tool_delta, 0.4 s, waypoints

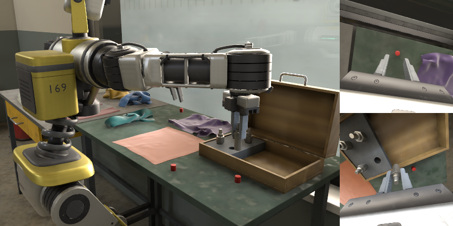R 201 330 909, 0 100 -1, 45 0 -89, 23. L 36 375 1540, 24 95 20, 62 1 -79, 40. Base. Camera 1207, 0 28 96, 100 1 0

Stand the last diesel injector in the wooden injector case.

R523449504501501480477 L500500500 B500500500
